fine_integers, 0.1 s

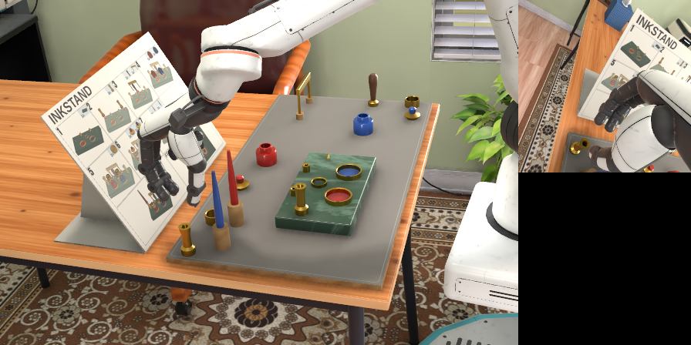R 603 311 879, -1 -1 -100, 98 -20 -1, 33, tips 21 39 176, 34 94 178, 9 94 177, -14 57 93, -30 55 84. Camera -6 1199 1513, 40 -77 -50, -91 -41 -8
60323,31105,87934,-24341,-19829,264,3346,2081,3919,17633,3368,9392,17797,893,9399,17745,-1394,5731,9336,-3043,5529,8410

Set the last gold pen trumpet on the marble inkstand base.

60434,31129,85967,-22432,-21983,-99,3385,2090,3900,17637,3367,9375,17793,904,9449,17751,-1400,5748,9344,-3014,5528,8409
